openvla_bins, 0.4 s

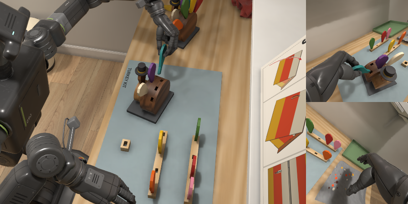R -111 231 814, 0 62 78, 98 15 -11, 96, tips 15 -12 123, 21 106 124, 4 106 125, -13 107 122, -28 104 102. L 38 -187 1254, -19 88 44, -89 -34 30, 5, tips 15 -38 126, 21 -58 126, 5 -58 126, -10 -40 66, -21 -39 60. Base. Camera 1073, 0 -62 -78

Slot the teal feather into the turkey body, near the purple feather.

128 128 128 128 128 128 255 128 128 128 128 128 128 128 128 128 128 128 128 128 128 128 128 130 127 130 127 136 0 128 128 128 128 128 128 128 128 128 128 128 128 128 128 128 128 128 128
